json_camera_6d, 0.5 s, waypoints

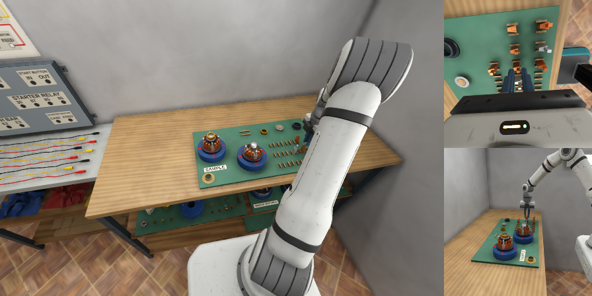R 384 -28 823, 0 67 75, 19 73 -65, 14. Base. Camera 680, 0 -67 -74
{"arm": {"position": [0.384, -0.028, 0.823], "rotation": [0.982, -0.144, 0.122, 0.189, 0.732, -0.654], "gripper": 0.014}, "base": [0.000, 0.000, 0.000]}

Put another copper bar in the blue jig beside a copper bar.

{"arm": {"position": [0.385, -0.016, 0.837], "rotation": [0.982, -0.140, 0.128, 0.190, 0.734, -0.652], "gripper": 0.014}, "base": [0.000, 0.000, 0.000]}
